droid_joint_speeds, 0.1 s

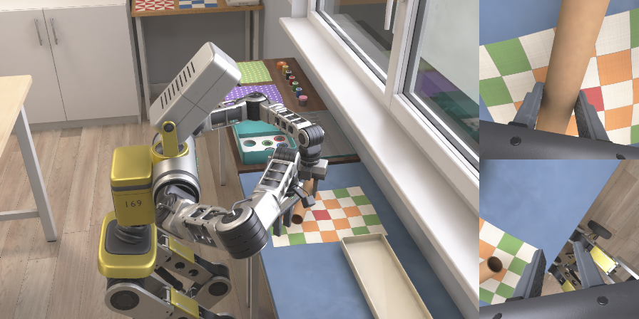R joints 139 55 -117 127 -60 87 -71, 319 -204 151, 0 0 -100, -71 -71 1, 36. L joints 91 22 -85 91 91 -95 133, 455 56 57, 0 0 -100, 90 -44 0, 39. Torso joints 240. Base. Camera 77 -1221 1045, 11 83 -55, 99 -13 -1

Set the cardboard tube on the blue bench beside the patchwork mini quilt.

[0.00, 0.00, 0.00, 0.00, 0.00, 0.00, 0.01, 0.67, -0.04, -0.24, 0.02, -0.02, -0.03, 0.03, 1.17, 0.73, 0.000, 0.000, 0.000, 0.00]
